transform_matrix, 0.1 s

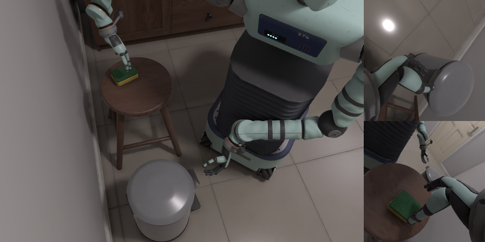R 300 -531 549, -2 0 -100, 43 90 -1, 81, tips 13 -9 104, 18 87 105, 3 88 105. L 459 -59 388, 79 -58 -19, -5 -37 93, 30, tips 13 -18 105, 18 -61 105, 4 -61 105. Camera 907 47 1483, -45 -23 -86, -51 86 4
right matrix: -0.901 0.433 -0.016 0.300 0.433 0.901 0.000 -0.531 0.015 -0.006 -1.000 0.549; gripper: 0.081; thumb: 0.013 -0.009 0.104; index: 0.018 0.087 0.105; middle: 0.003 0.088 0.105
left matrix: 0.609 -0.054 0.791 0.459 0.723 -0.372 -0.582 -0.059 0.326 0.927 -0.188 0.388; gripper: 0.030; thumb: 0.013 -0.018 0.105; index: 0.018 -0.061 0.105; middle: 0.004 -0.061 0.105

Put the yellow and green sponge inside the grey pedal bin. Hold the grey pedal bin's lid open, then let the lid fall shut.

right matrix: -0.901 0.433 -0.005 0.301 0.433 0.901 0.000 -0.532 0.004 -0.002 -1.000 0.541; gripper: 0.080
left matrix: 0.606 -0.065 0.793 0.461 0.722 -0.373 -0.582 -0.059 0.333 0.926 -0.179 0.379; thumb: 0.013 -0.018 0.104; index: 0.018 -0.060 0.105; middle: 0.004 -0.061 0.106
